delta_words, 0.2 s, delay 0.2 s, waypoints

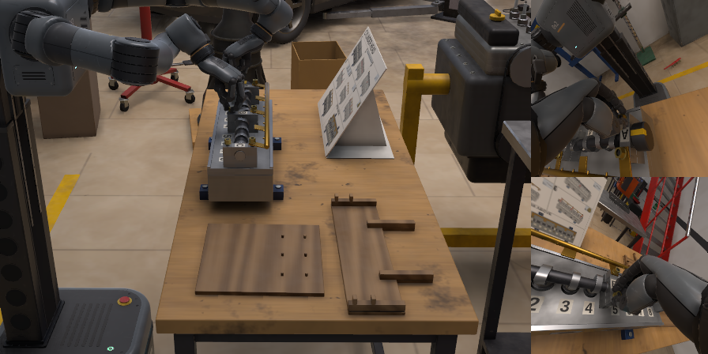R -88 679 1767, 6 100 -3, 91 -7 -41, 6, tips 16 35 123, 24 58 126, 6 58 125, -14 43 56. L -84 678 1974, -7 100 -4, 93 8 35, 5, tips 17 -36 123, 25 -59 124, 6 -57 124, -14 -43 56. Base. Camera 865, 0 45 89, 100 0 0

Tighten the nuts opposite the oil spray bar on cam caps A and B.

R left 1 up 1 ccw 8 open 8t500495500i501506500m500506499r500500500 L left 2 up 2 away 1 ccw 7 open 7t500504500i500497500m500495500r500502502 B500500500
